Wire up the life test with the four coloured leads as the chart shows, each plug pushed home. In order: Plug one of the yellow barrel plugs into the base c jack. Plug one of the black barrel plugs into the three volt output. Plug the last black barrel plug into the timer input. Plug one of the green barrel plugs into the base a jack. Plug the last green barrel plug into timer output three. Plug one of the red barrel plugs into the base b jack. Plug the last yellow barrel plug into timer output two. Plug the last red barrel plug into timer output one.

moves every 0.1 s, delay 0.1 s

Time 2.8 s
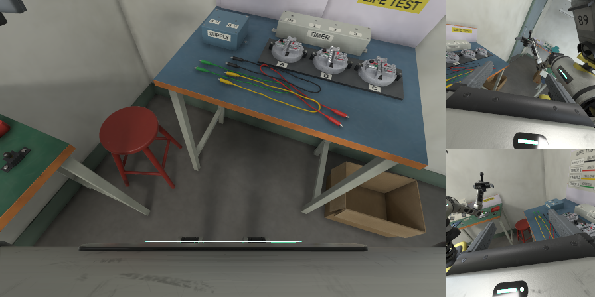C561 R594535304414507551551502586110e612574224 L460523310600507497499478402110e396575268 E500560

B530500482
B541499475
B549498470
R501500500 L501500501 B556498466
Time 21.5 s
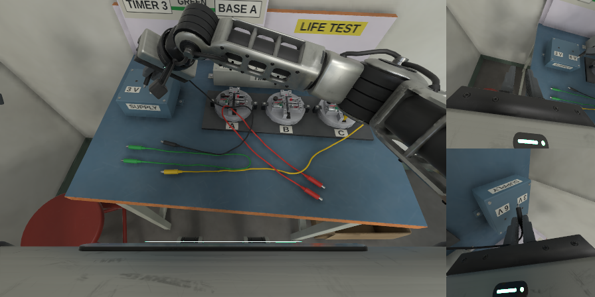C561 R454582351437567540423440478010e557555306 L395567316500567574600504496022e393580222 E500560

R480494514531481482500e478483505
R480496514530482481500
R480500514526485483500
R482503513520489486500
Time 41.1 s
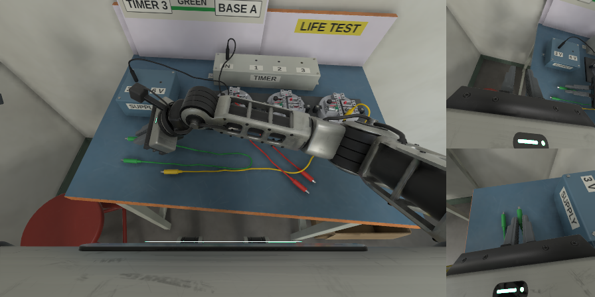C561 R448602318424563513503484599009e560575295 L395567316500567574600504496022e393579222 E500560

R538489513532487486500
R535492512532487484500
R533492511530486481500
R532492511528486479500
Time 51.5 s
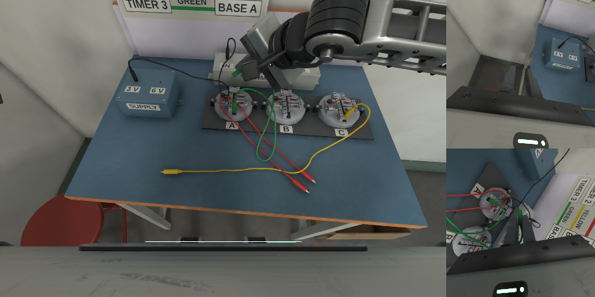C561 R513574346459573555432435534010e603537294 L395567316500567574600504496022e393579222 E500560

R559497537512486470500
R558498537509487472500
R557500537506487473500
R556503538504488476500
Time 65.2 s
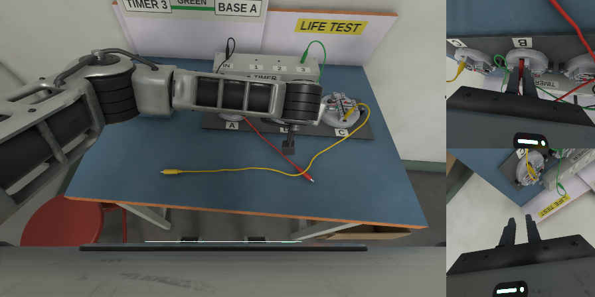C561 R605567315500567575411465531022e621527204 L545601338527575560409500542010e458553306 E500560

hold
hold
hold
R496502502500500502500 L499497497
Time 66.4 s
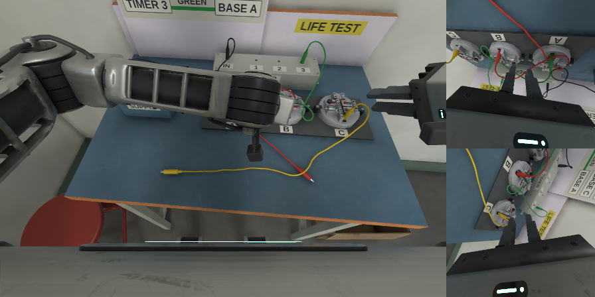C561 R571576322466566567445428543022e629529225 L520589330526574562406503535022e435550308 E500560

R430513490478503527500 L437488495501491497500
R431513485476503525500 L437488499501490497500
R433512480475502522500e490504556 L438489505500489497500
R435512475473502518500e485507556 L439489511500490497500
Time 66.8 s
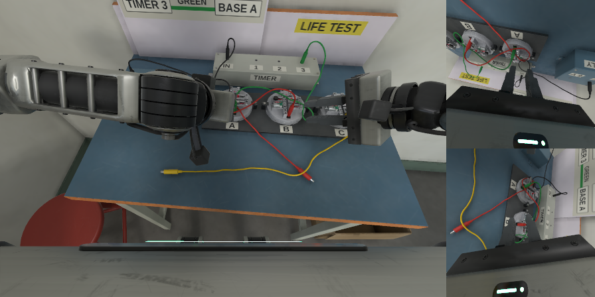C561 R540582318440564548479430568022e629529249 L493583327521572566403507523022e410547301 E500560

R437513471472502515500e478512556 L439489515501490497500
R437515471472502512500e472518556 L439490516501490497500
R438516474471502510500 L439491515501491497500
R440517479472501507500 L438491511501492497500
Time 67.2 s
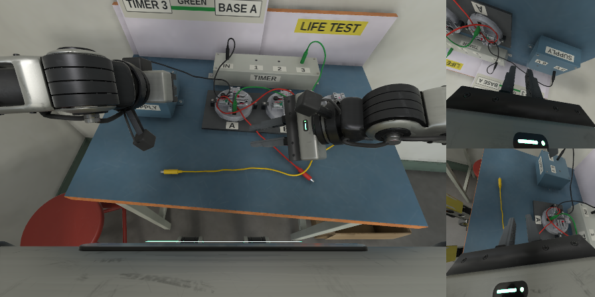C561 R511588306426563522495462592022e619535275 L466578333514571569401512508022e387540284 E500560

R444518485476501504500 L438492505501493498500
R455519491483501502500e460522531 L438492499501493498500
R472520496491501501500 L438492493501493497500
R486516499496500500500 L440491486501493497500
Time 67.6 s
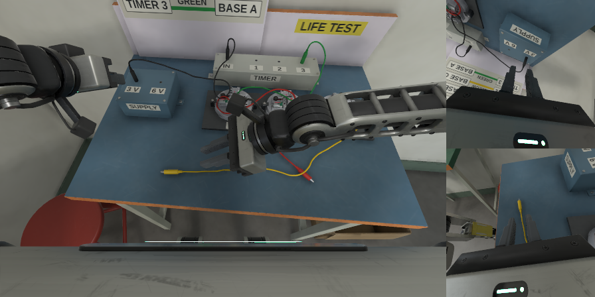C561 R487596299421562501498497600022e600546293 L438575336509569572401516497022e372532258 E500560

R495510501 L442491480501493498500
R499505501 L444491474501493498500
L447490469501494498500e512481432
L455490470501495499500e516485442
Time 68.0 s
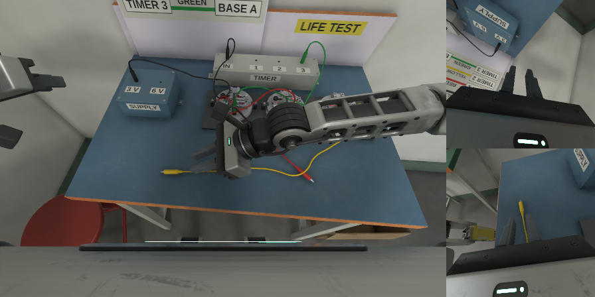C561 R483601299421562498498500600022e596550295 L412571327504568573403520486022e370523228 E500560

L466492475501495499500
R500500501 L477496483
L487498491
L495499496500499500500
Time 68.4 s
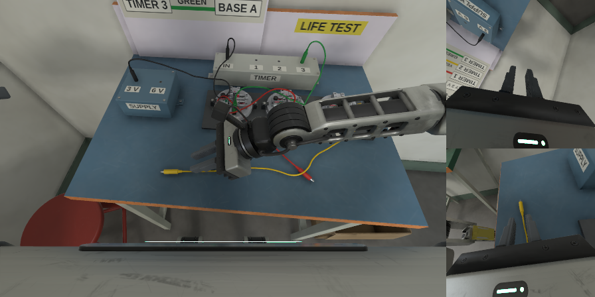C561 R483601299421562498498500600022e596550295 L396567316501567575404522481022e377516207 E500560

hold
L500500500
hold
hold
R493503500
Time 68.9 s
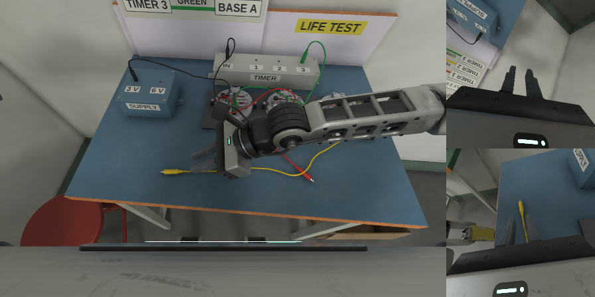C561 R483601299421562498498500600022e596550295 L395567315500567575405522480022e377516206 E500560

R485507500
R476513500500501500500
R470517500
R476519500
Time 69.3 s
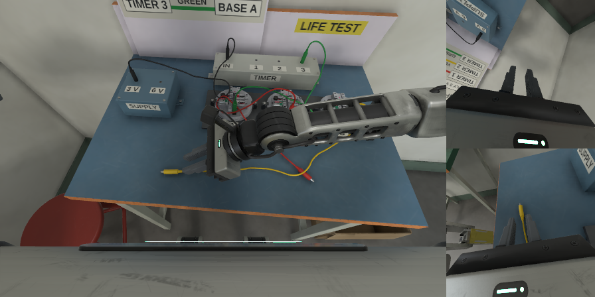C561 R476604299421562499498500600022e590555297 L395567315500567575405522480022e377516206 E500560

R488519500e487512500
R496514500e494505500
R499508500
hold
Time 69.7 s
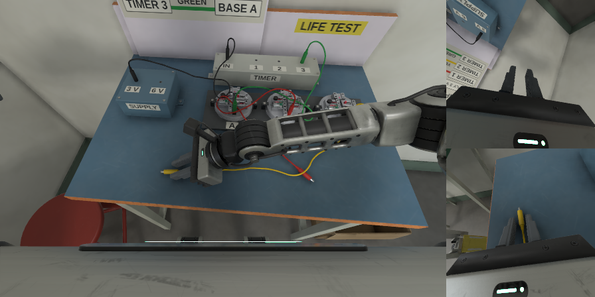C561 R469612299421561499499500600022e583561298 L395567315500567575405522480022e377516206 E500560

R500501500
R500501500500500500478
hold
hold
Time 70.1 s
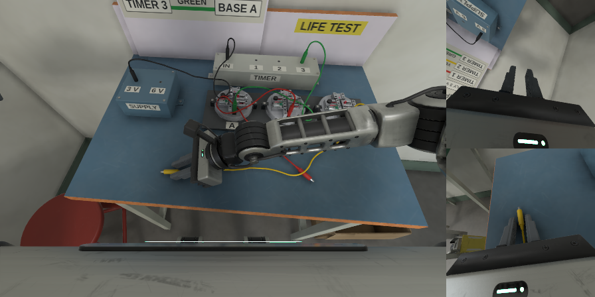C561 R469612299421561499499500600010e583561298 L395567315500567575405522480022e377516206 E500560

hold
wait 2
R500493501
R500483501
R503466503506498499500
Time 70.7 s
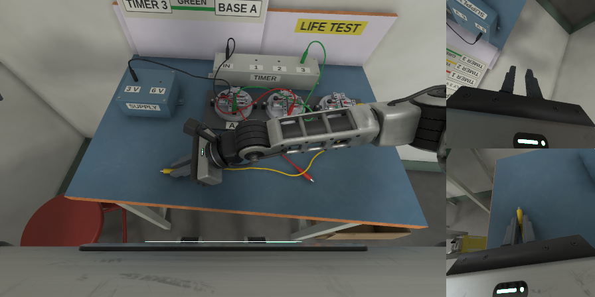C561 R469610299421561499499500600010e583561298 L395567315500567575405522480022e377516206 E500560

R508455508513496498500
R521457521520493496500e518459508
R535464534525491495500e528449502
R543471541528489493500e532448494
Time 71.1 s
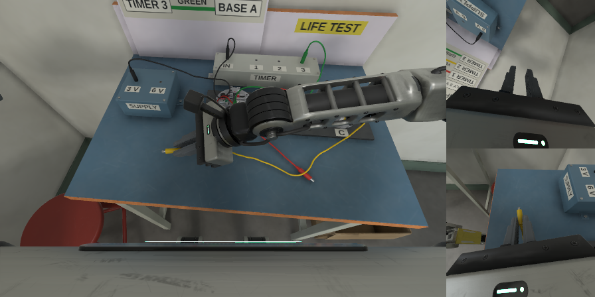C561 R476592306423564508490476597010e588549300 L395567315500567575405522480022e378516206 E500560

R545476544531487491500e529450489
R545479545532486487500e525456487
R545480545532485485500e520463484
R544482544532484482500e515466485
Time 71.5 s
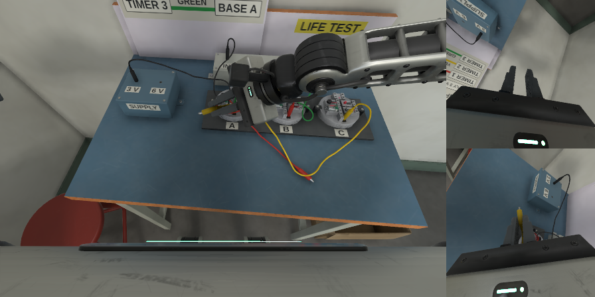C561 R496582325431568525466439571010e601528296 L395567315500567575405522480022e377516206 E500560

R543483543531483480500
R542483542529482478500
R541484542527481476500
R541486543524481475500
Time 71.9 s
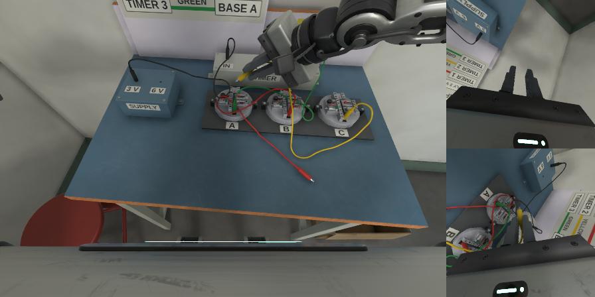C561 R516574344444572541432432526010e607515289 L395567315500567575405522480022e377516206 E500560

R542488544522481474500
R542491545520480473500
R541495546517481473500
R538504548514482475500e488498511
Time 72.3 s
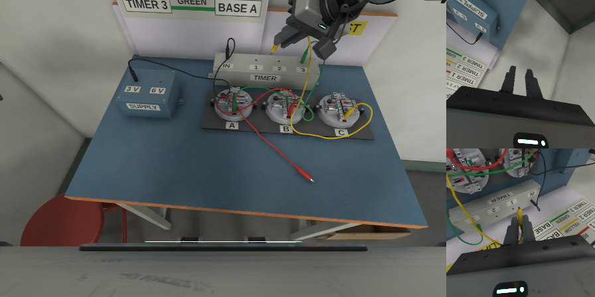C561 R534569364460577550408463484010e607510288 L395567315500567575405522480022e377516206 E500560

R533515547511483477500
R517527535508487482500
R501535521506492488500
R495530512504495493500
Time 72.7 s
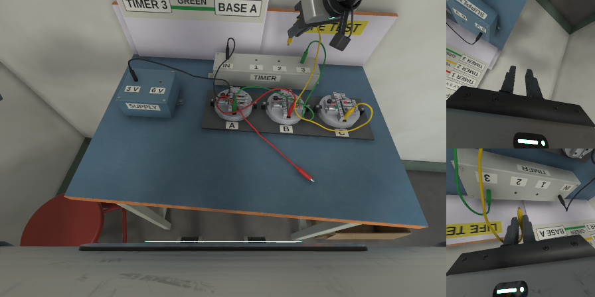C561 R545577381473580554408495461010e601512294 L395567315500567575405522480022e377516206 E500560

R495521507
R497513503
R498507501
hold
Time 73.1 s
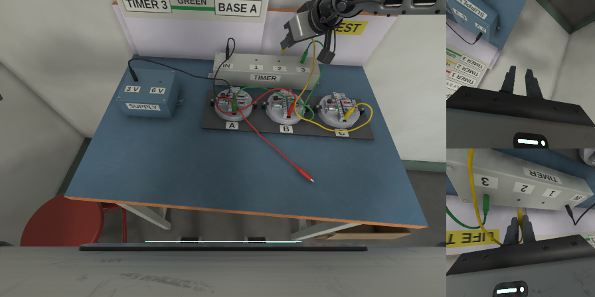C561 R544586384474579555409500458010e597517298 L395567315500567575405522480022e377516206 E500560

hold
hold
R499505500501500500500
R498510501502500500500
R498511500
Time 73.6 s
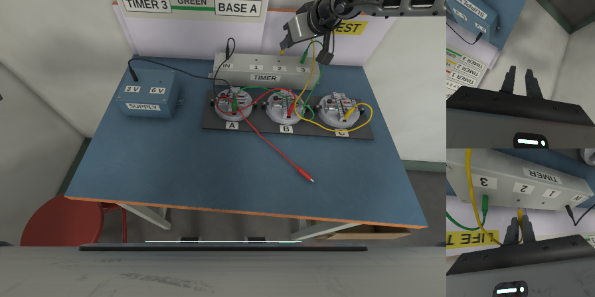C561 R543587384474579556409500458010e597518299 L395567315500567575405522480022e377516206 E500560

R500509500
R501508500
R501509499499500500500
R500510499
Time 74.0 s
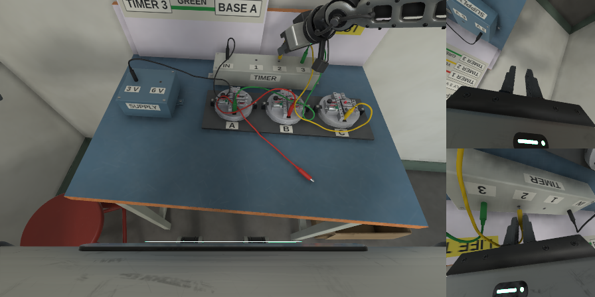C561 R543591385474578557409500458010e596520299 L395567315500567575405522480022e377516206 E500560

R501513498498500499500
R501516498497500499500
R501518498
R502517497
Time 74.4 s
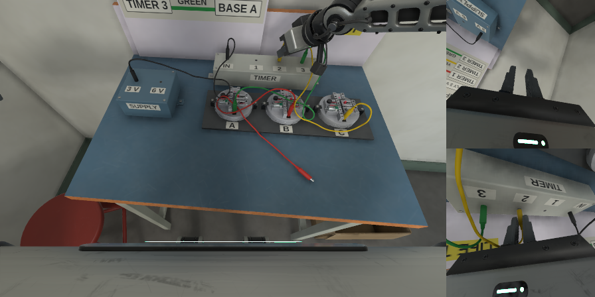C560 R543593385474578557409500458010e596521300 L395567316500567575405522480022e378516206 E500560

R502513497 L500500501
hold
hold
R501508498
R500503499499500499500
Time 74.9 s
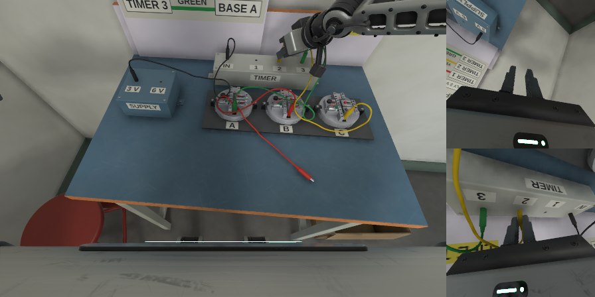C560 R543594385473578557409500458010e596522300 L395567316500567575405522480022e378516206 E500560

R499500500500500500500
R499498501
R499498501500500500500
hold
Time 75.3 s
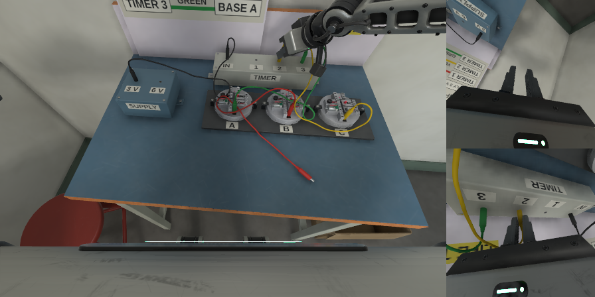C561 R543593384474578556409500458010e596521300 L395566315500567575405522480022e377516206 E500560

hold
R499498500501500501512
hold
hold
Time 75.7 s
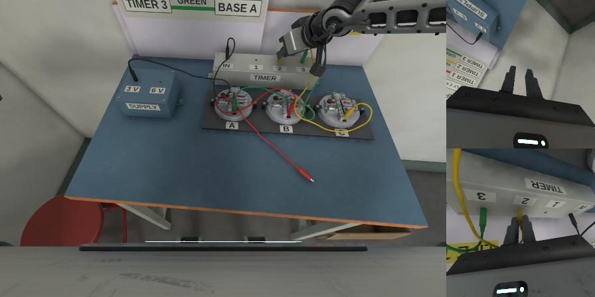C561 R543593385473578557409500458021e596521300 L395566315500567575405522480022e377516206 E500560

R501501500
R501500500 L501501501499500499500
R503494496e503492497 L507502503499500498500
R505485491 L516504507498501496500
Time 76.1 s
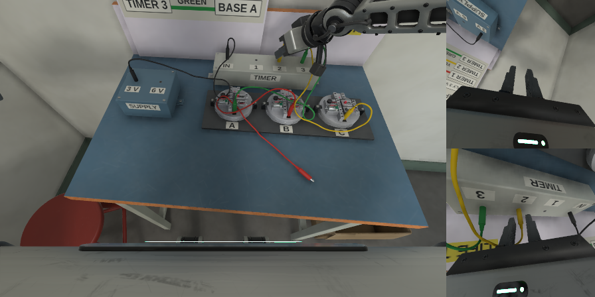C561 R543592384473578557409500458022e596521299 L395567316501567574405523480022e377516206 E500560

R511473481500503501500 L532508512495502492500
R518466471500506502500 L547511516492502488500
R529469462501509503500 L558512513489502485500
R538477455501511504500 L564512508487502483500
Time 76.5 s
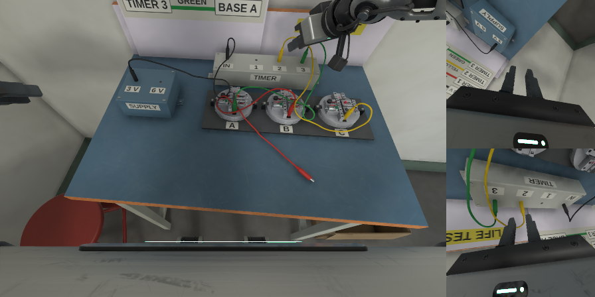C561 R549580374475577559407498463022e604513292 L412571321513573567409535479022e372519218 E500560

R543483451501514505500e544512443 L566512501485502483500
R545487451501516505500 L566511494483503484500
R546490452502516506500 L566510488481503484500
R546492451503516506500 L566510484479502485500e508516555
